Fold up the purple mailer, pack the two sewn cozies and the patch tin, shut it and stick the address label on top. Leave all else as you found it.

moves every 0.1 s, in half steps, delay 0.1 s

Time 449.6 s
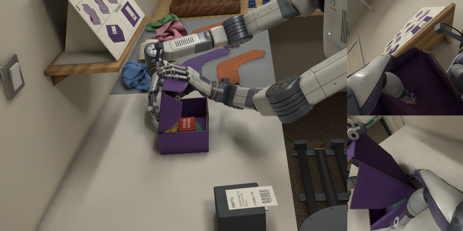C528 R481687620566555448428524435096t515479618i521614619m504615620r487616617l473612597e545648679 L479662604404526507526597498093t515508624i521401626m504399626r487398622l473403606e558645527

Li500514503
hold
L497520501500502494500i499514503
L511514498498502482500
L529512498498500471500
L542514497497500463500i500515503
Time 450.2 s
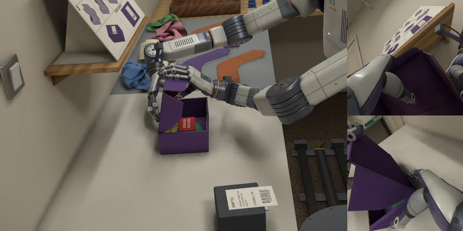C528 R481687620566554448428524435096t515479618i521614620m504615620r487616617l473612597e545648679 L482662604406534507534594498093t515508624i521400626m504399626r487398622l473404606e558644523

L546520496497500458500e502492467
L549524495495502456500i500512502l501502500e501490470
L549526495495500456500i500511502e501490475
L551530496494500453500i500510502l501501500
L548528497494500453500i500509502
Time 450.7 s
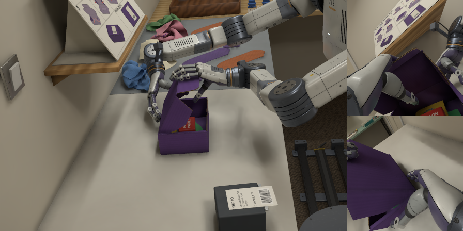C528 R481688620566554448428524435096t515479618i521614620m504615620r487616617l473612597e545648679 L496666603424565506564576496090t515508624i521407627m504399626r487398622l474406606e558642516

L547512494495500456500i500503501l499495499
L547506494497500458500i500499500l498494498
L541508494497502463500i499498500l498494498e497486492
L531514497497502467500i499497499e497490497
L522518498496500471500i500495499
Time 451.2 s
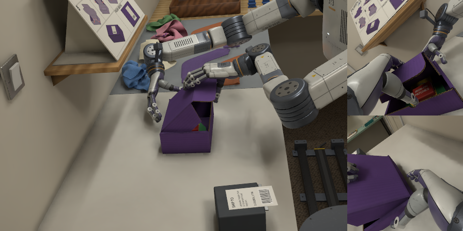C528 R481688620566554448428524435096t515479618i521614620m504615620r487616617l473612597e545648679 L506669601447585504585553493090t515508624i521406627m504399626r487398622l472399604e559641514

L520522499497500473500i500497499
L517524500499500480500i500499499
L513526499499500487500
L509528499498500489500t500497501i500498499r500504500l500502501
L506528500498500489500t500491502i501500500m500502500
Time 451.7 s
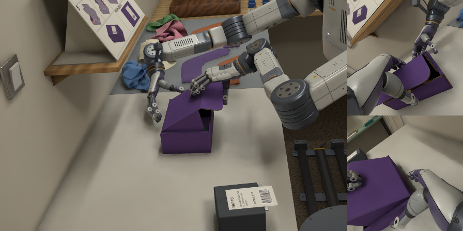C528 R481687620566554448428524435096t515479618i521614620m504615620r487616617l473612597e545648679 L512675601463593503593537492096t515510624i520399626m504398625r487398622l472400605e559643514

Ll500502501
Li501503501r501500500
Lt499494501m500505500r500501500
hold
L496506499
R502502501 L497498486500502489500i500503501r500502500
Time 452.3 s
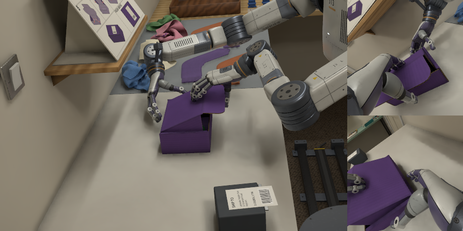C528 R481688620566554448428524435096t515479618i521614620m504615620r487616617l473612597e545648679 L512677601465594503593535492093t516505625i521398625m504397625r487399621l472403606e559643514

R504500500 L496488471497506480500m501503501
R504500500 L496482471498508471500e494466470
R505500498 L498482482497504467500t499498501i500502501m500503501e491470490
R507502498 L498484495496500466500i500504502m500504501e488476508
R506502500 L497486501496500466500t500496501m500505500e487478517
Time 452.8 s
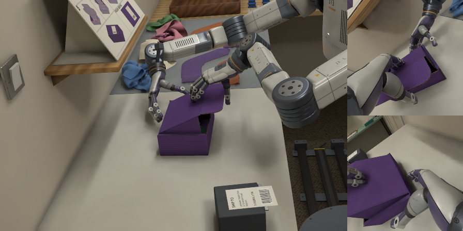C528 R482687620566554448428524435096t515479618i521614620m504615620r487616617l473612597e546649680 L513673597483598502598517488096t515507624i521396625m504395625r487399621l472403606e559639510

R506502500 L496488500496500466500t500493502i500506502m500506501
R504500500 L493488502496500466500t501493502
L489492500496500471500t500492502i500504502m500506501r500502501
L487494501498500478500t500490502i500505501r500502500
R500502500 L489500502499500485500t500490502r500502500
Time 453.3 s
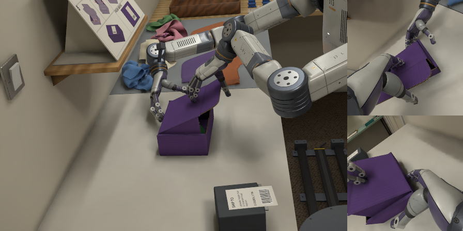C528 R483687620566554448428524435096t515479618i521614620m504615620r487616617l473612597e547649682 L512670597507600499599492488093t515506625i521398626m504396625r487401622l472403606e556634514

Lt500491502i500503501m500505501
Lt500492501i500502500r500501500
Lt500491501i500502500m500504500
Lt500491501i500503501
Lt500492500i500504501m500505500r500502500
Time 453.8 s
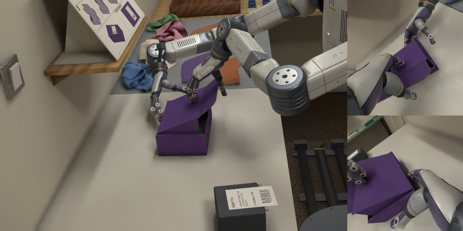C528 R483688620566554448428524435096t515479618i521614619m504615620r487616617l473612597e547649682 L512670597512599499599488488080t516496627i521402626m504399625r487403622l472403606e555633516

Ri500500499 Lt500498500i500502501m500504500l500501500
R502500501 Lt499503499i500499500m500502500
R503498499 Lt499506499
R503498499 Lt499506499
Ri500500501 L498502499498498499500t500504499i500498499
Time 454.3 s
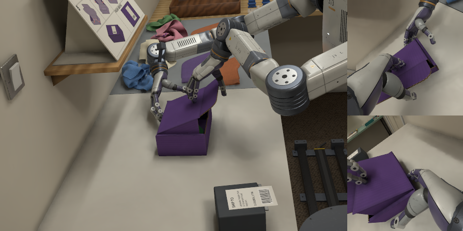C528 R484687620566554448428524435096t515479618i521615618m504615620r487616617l473612597e547650682 L512670597512599499599488488083t515499626i521402627m504401625r487405621l473407608e555633516

Lt500503499l499497499
Lt500502499m499500500
Ri501499501 Lt500502500i500497499
Ri501498501
Lt500504500i500496499m500498500r500493500l500495497
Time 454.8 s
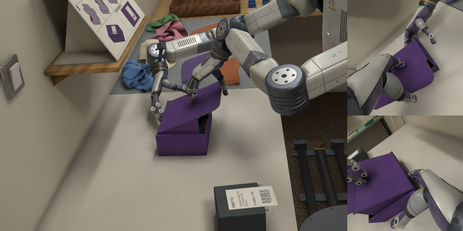C528 R484687620566554448428524435096t515479618i521616619m504615620r487616617l473612597e547650682 L511670597512599498599488488087t515504625i521403627m504401625r487405621l472404607e555633516

Lt500499500m501500500r500501500l500501500
Lt498512496i500501500m500501500r500501500l500501500
Lt497520492i500502500m500501500
Lt497523490
Lt498514493
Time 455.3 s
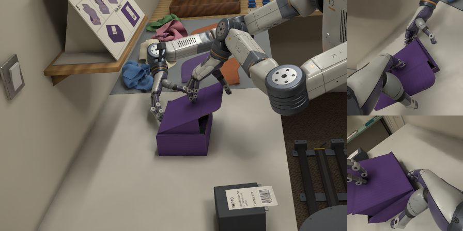C528 R484687620566554448428524435096t515479618i521614620m504615620r487616617l473612597e547650682 L511670597512599498599488489096t513519620i521405627m504401625r487405622l473408608e555633516

Ri500500499
Lt500501500
Ri500501499
hold
hold
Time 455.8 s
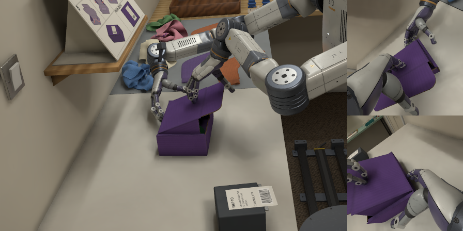C528 R484687620566554448428524435096t515479618i522614619m504615620r487616617l473612597e547650682 L511670597512599498599488489096t512526617i521406628m504401625r487405622l473408608e555633516

hold
R499500491500504500500 L498496499499500487500
R496500482500510500500 L494490500495500473500
R498500478500512500500 L489486502494500464500
R501500479500512500500 L490488503494500466500
R504500484500508500500 L495492502496500477500
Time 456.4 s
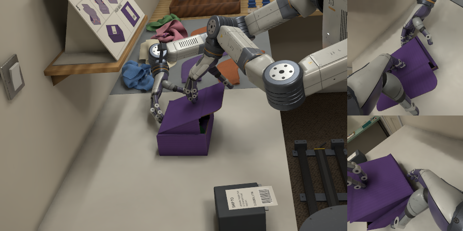C528 R483687616563554444425524439096t515479618i522615619m504615620r487616617l473612597e549651684 L511668597530595496595470489096t512525617i521407628m504401625r487405622l473408608e553630522

R505500491
hold
hold
hold
Lt503482507i500492498m500497500r500493500l499491496
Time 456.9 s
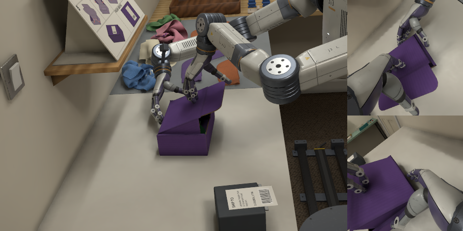C528 R484687614561554443423524441096t515479618i522615619m504615620r487616617l473612597e550651684 L510667597536593495593464490096t512526617i521407628m504401625r487405622l473408608e553629524

hold
Lm500498500
Lt501494502i500495498m500501500
Lt501486503i500503501m500505501
Lt501470503i500512502m500509501
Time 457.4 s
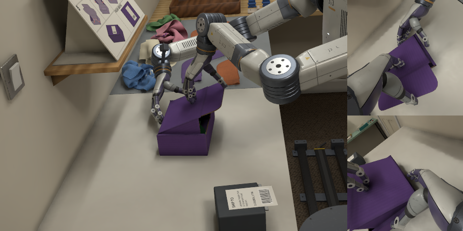C528 R484687614561554443423524441096t515479618i522615619m504615620r487616617l473612597e550651684 L511667597536593495593464490092t515508624i520402626m504399625r487398622l472399604e553629524

Lt500502500i501496499m500499500
Lm500496500
Li501489497m500493499
R502500501 L498500499500500496500i500496499m500495500e497488503
R504500500 L496498500497500486500i500499500e491468512
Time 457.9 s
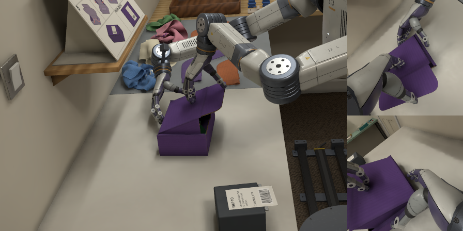C528 R484687614561554443423524441096t515479618i522615619m504615620r487616617l473612597e550651684 L510667597537593494592463490093t515507625i521400626m504398625r487398622l472399604e552628524

R506500500e505496510 L495496502498500482500
R504502500 L497496503498500489500
Lm501499500
Lm501500500
hold
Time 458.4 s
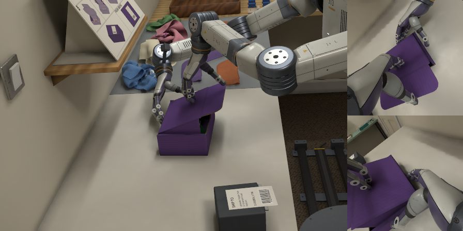C528 R485687614561554443423524441096t515479618i522615619m504615620r487616617l473612597e550651686 L510666597544590493589456490096t515508624i521398626m504396625r487398622l472399604e551624526

Lm501501500
hold
L500502500m500502500
L501504498502500505500
L501506496503500510500m500502500
L502508494504500512500m500502500
L502510494505498515500
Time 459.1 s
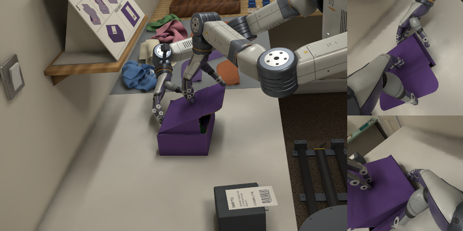C528 R485687614561554443423524441096t515479618i522615619m504615620r487616617l473612597e550651686 L510666597540591494591459490095t515508624i521398626m504398625r487398622l472399604e552625525

L506512496505498521500
L510516495504500529500e508508462
L511518498504500534500
L510516497504500536500m499500500
L507516498504500534500m499499500
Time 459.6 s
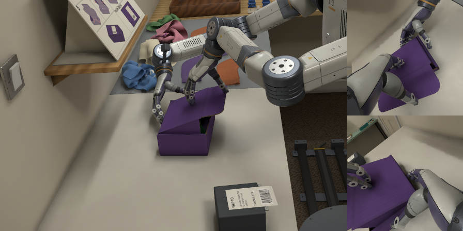C528 R485687614561554443423524441096t515479618i522615619m504615620r487616617l473612597e550651686 L511670596517598498598482489094t515508624i521398625m504399625r487398622l472399604e554628515

L504516500504500534500t500499500
L502514501503500531500m500499500
L497510501504500529500
L493510502504500523500t500497501
L490510503504500518500
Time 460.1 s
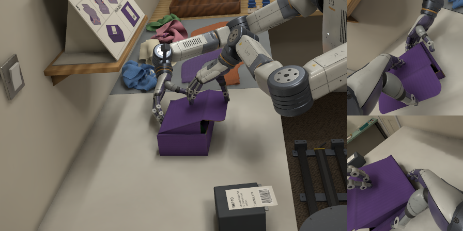C528 R485687614561554443423524441096t515479618i522615619m504615620r487616617l473612597e550651686 L511673596492600501599508489096t515510624i521398625m504399625r487398622l472399604e556632511

L491506501500500511500
Lt500496501
L497500501499500502500
hold
Lt500497501
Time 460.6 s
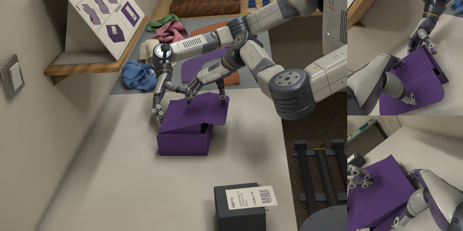C528 R485687614561554443423524441096t515479618i522615619m504615620r487616617l473612597e550651686 L509674597484599502598516489094t515508624i521398625m504398625r487398622l472399604e557633511

L500502500
L498498499499500491500
L494494500498500478500
L491488501496500466500
L491484501495500462500e486472525
L491484501495500462500t501500500e486470525
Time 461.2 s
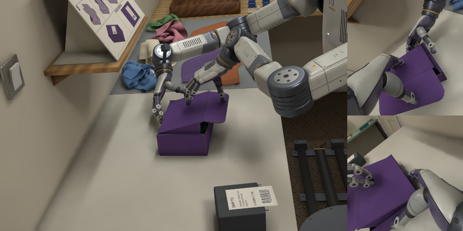C528 R485687614561554443423524441096t515479618i522615619m504615620r487616617l473612597e550651686 L509673597497600500599503489093t515506625i521398625m504398625r487398622l472399604e555632513

L493482502497500463500t500501500
L500484500497500467500
L506484500497500473500t500502499
L509490499498500482500
L506494500499500491500
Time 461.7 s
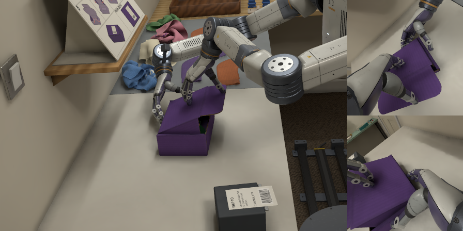C528 R485687614561554443423524441096t515479618i522615619m504615620r487616617l473612597e550651686 L509669597526597497596474489094t515507625i521398625m504397625r487398622l472399604e553626519

Lm500502501
hold
Lm500502501
Lm500503500
L503502499
L505502498500500504500m501503500
L508504497501500509500
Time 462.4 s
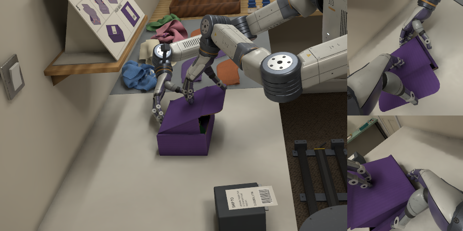C528 R485687614561554443423524441096t515479618i522615619m504615620r487616617l473612597e550651686 L510668597530595497595470489094t515508624i521398625m504399625r487398622l472399604e552626519

L507506498501500513500
L505510498501500515500
L505510498502500518500
L504510500502500518500m499500500
L504508500502500518500
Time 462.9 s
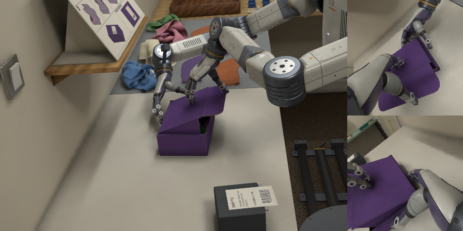C528 R485687614561554443423524441096t515479618i522615619m504615620r487616617l473612597e550651686 L511670596517599498598483489094t516508624i521398625m505400625r487398622l472399604e554628515

L503510499502500518500m499499500
L503508499502500518500t502499500m500498500
L502510501502500518500t500498500
L502510501502500518500m500499500
L500510500503500516500t499497501
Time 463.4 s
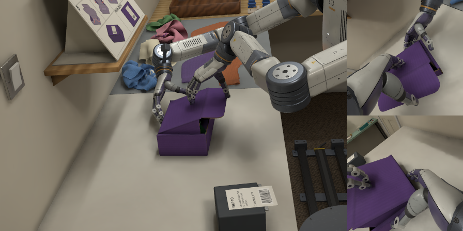C528 R485687614561554443423524441096t515479618i522615619m504615620r487616617l473612597e550651686 L511672596502600499599498489096t516509623i521398625m504398625r487398622l472399604e555630512

L500508500503500516500
hold
Lt499496501
Ri499499501
Lt500495501
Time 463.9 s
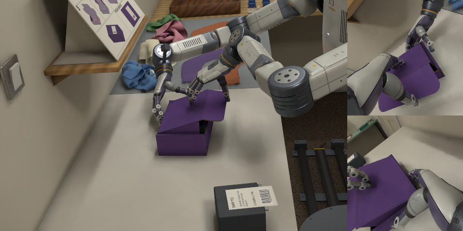C528 R485687614561554442423524441096t515479618i521615618m504615620r487616617l473612597e550651686 L511673596493600501599507489096t515510624i521398625m504398625r487398622l472399604e556632511

L498502499
L501498498501500509500e500494494
L503492497503500520500
L508486497503500531500
L510484497504500536500
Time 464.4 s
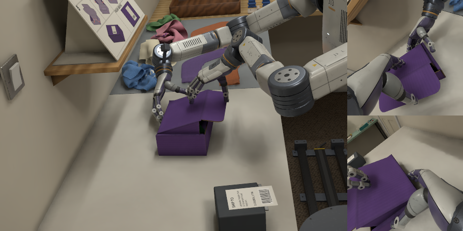C528 R485687614561554442423524441096t515479618i521615619m504615620r487616617l473612597e550651686 L511672596485599502598515489093t515506624i521398625m504398625r487398622l472399604e556631509

L509486499504500536500
Ri500499500 L508486501504500536500
L506490500503500531500
Ri501499501 L502494501504500523500
Ri501499501 L496498500503500514500
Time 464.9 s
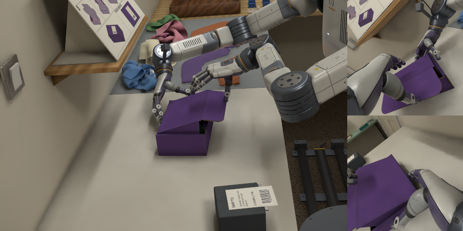C528 R485687614561554442423524441096t515479618i521615619m504615620r487616617l473612597e550651686 L512668596459591504591541490093t515506624i521398625m504398625r487398622l472399604e558634507

L489502502e499498502
L486504503e497494503
Ri500497501 L484504503499500502500t500495501
L482508502500500500500
Ri500496501 L480508503499500497500
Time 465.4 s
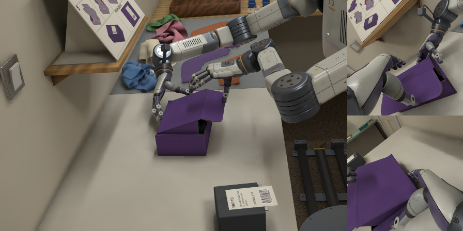C528 R485687614561554442423524441096t515479618i521617618m504615620r487616617l473612597e550651686 L510668596454588505588547490096t515510623i521398625m504398625r487398622l472399604e558634507

Ri501495502 L482508504
hold
Ri501495502 L496502500t501496501
hold
hold
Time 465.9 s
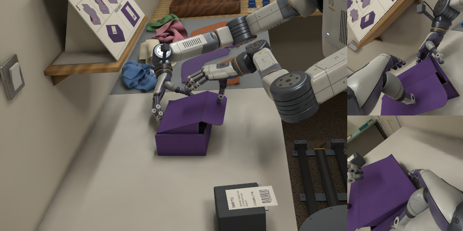C528 R485687614561554442423524441096t515479618i521614619m504615620r487616617l473612597e550651686 L507669597455589505589545490092t515505624i521398625m504398625r487398622l472399604e557634508

hold
Lt501499500
Ri500498501 L500502500
L503510499501500503500
L507520498500500504500
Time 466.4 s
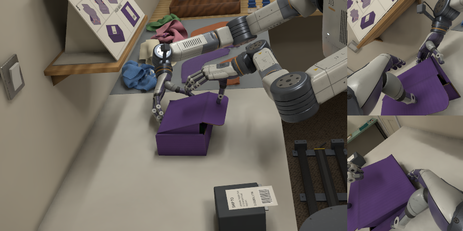C528 R485687614561554442423524441096t515479618i521613619m504615620r487616617l473612597e550651686 L507669597455589505589545490091t515505624i521398625m504398625r487398622l472399604e557634508

Ri500499501 L511528498500500504500
L514530497500500504500
L512532496500500504500e507516498
L508534497500500506500e506516500
L500532500500500506500e506516502
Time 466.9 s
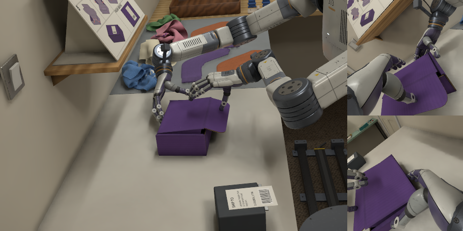C528 R485687614561554442423524441096t515479618i521614620m504615620r487616617l473612597e550651686 L510676596452587505587549490090t516503625i521398625m504398625r487398622l472399604e559638508

Ri501499500 L495530502500500504500e505516504
L490524503502500505500
Ri501500500 L486522503502500505500
L483514504500500504500
L480508503499500502500
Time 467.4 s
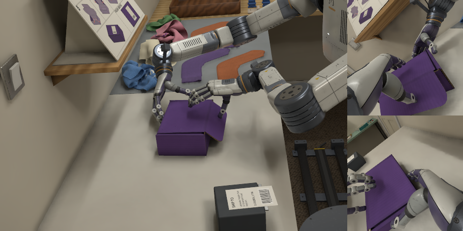C528 R485687614561554442423524441096t515479618i521615619m504615620r487616617l473612597e550651686 L508682597448585506585553491091t515505624i521398625m504398625r487398622l472399604e560642509

L480502503
Ri500498501 L480498503499500497500
L482494502500500496500
Ri500496502 L486490503
Ri500495502 L491490501
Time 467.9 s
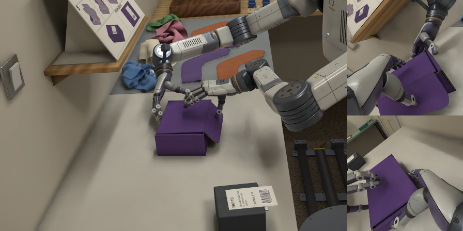C528 R485687614561554442423524441096t515479618i521617618m504615620r487616617l473612597e550651686 L504682597450587506586550490096t515509623i521398625m504398625r487398622l472399604e560641509

L493494502500500500500
Ri500494502
Ri500493503
hold
Ri501493503 Lt500494502
Ri501492503
L494498500
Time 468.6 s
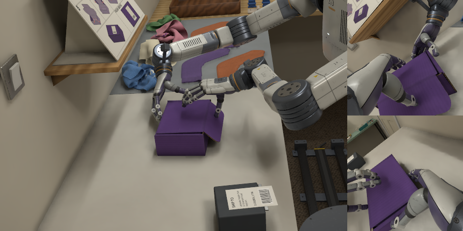C528 R485687614561555442422524442096t515479618i521617618m504615620r487616617l473612597e550651686 L504681598451587506586549490096t515510623i521398625m504398625r487398622l472399604e559640510

Ri501492504 L489498502t500493501
L484498503
Ri501492504 L484498503
Ri501491504 L487494501e496492505
Ri501490504 L487492500e496492505
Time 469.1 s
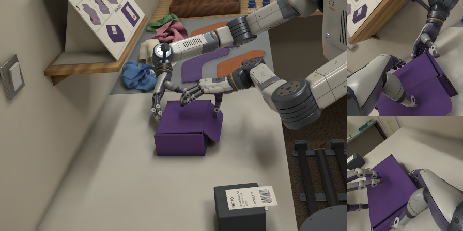C528 R484687614560555442422524442096t515479618i521617618m504615620r487616617l473612597e550651686 L502681598451587506587549490096t514512623i521398625m504398625r487398622l472399604e559640510

L489492500e497492503
Ri502489504 L492494499
hold
Ri502489504
Ri502489504
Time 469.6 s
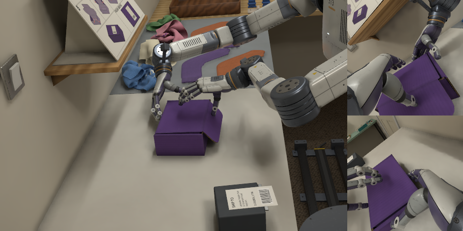C528 R484687615560555442422524442096t515479618i521616618m504615620r487616617l473612597e550651686 L501679598451587506587549490096t514511623i521398625m504398625r487398622l472399604e558639511

L496498499
Ri502488504 L505496498
L517494496
L531490492500498500500
L538486491
Ri501495502 L541482492500500496500t501495501e500492489
